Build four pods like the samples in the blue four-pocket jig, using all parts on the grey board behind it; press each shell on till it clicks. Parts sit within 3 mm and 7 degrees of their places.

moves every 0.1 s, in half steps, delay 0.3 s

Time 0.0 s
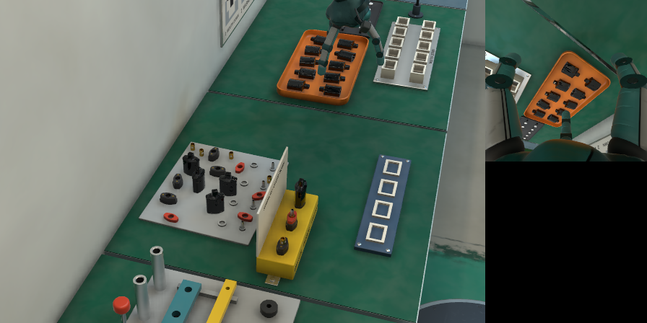C538 R560714625500600500403500522148t500416653i573542653m427542653e584641579

hold
R498500498
R490498495500496500500
R477496489500488502500
R461494480498480504500
R446494469498474504500
R434490457498466504500
R421488444496458506500
R412486430494450506500
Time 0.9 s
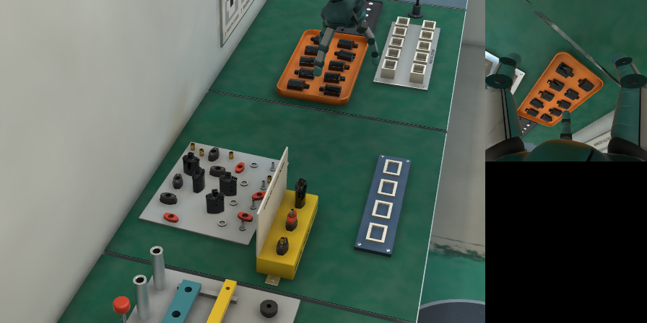C538 R556714623499600499401499514148t500416653i573542653m427542653e582641577

R406482417496444506500
R401478401496438504500
R400476385494432504500
R403474371494428504500
R413474356496424502500
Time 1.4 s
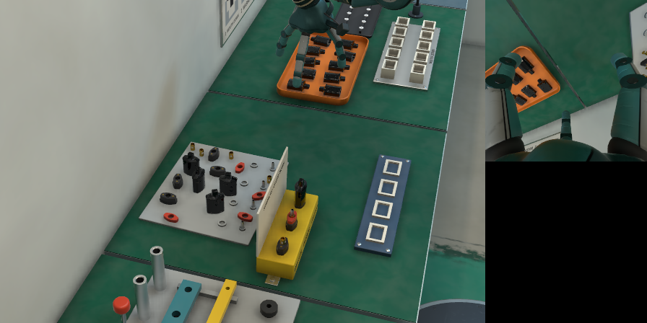C538 R531710604495600494405493468148t500416653i573542653m427542653e570643563

R422470344498420500500
R434468333498416498500
R447464324500416498500
R459458320502418498500
R473452317506424498500
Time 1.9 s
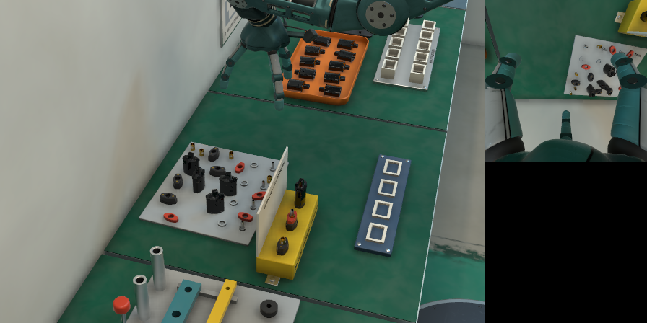C538 R510703571499599489442491419148t500416653i573542653m427542653e563644544

R489448316506430500500
R503446316506432500500
R519446321508436500500
R531446326508438500500
R546448336508440500500
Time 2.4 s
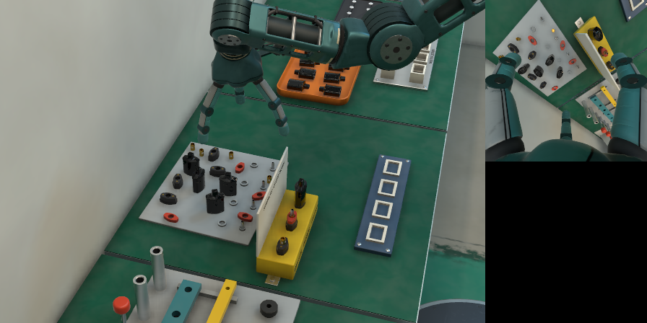C538 R500691523508600496511495401148t500416653i573542653m427542653e562645516

R556450347508444500500
R563452361508448500500
R568456374506450502500
R571460388506454502500
R571462402506458502500
